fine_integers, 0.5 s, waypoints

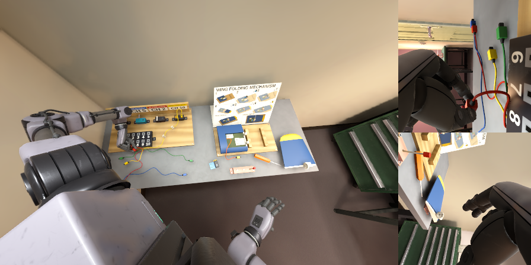R 343 -267 205, 60 -62 -51, 78 60 17, 96, tips 15 -12 123, 26 105 124, 5 106 125, -16 106 122, -40 102 103. L 51 464 78, 15 -73 -67, 95 30 -11, 0, tips 15 -37 124, 21 -58 126, 5 -45 64, -12 -43 56, -28 -40 52. Base. Head 46 69. Camera 199 40 873, 25 26 -93, 72 -70 0
34263,-26655,20477,10291,18631,-3587,9600,1501,-1206,12306,2592,10545,12443,500,10635,12531,-1610,10621,12173,-3973,10204,10317,5110,46355,7817,13903,19912,-7467,0,1468,-3662,12426,2135,-5776,12625,500,-4483,6372,-1177,-4291,5598,-2769,-3995,5154,0,0,0,8008,11983

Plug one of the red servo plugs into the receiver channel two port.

34276,-26640,20480,10292,18631,-3580,9600,1499,-1201,12307,2591,10539,12445,500,10631,12533,-1610,10615,12175,-3972,10200,10320,4998,46491,8166,14745,18709,-7786,43,1711,-4586,12135,2033,-4850,12309,500,-4410,6326,-1169,-4299,5601,-2728,-3917,5123,1,35,2,8000,11984
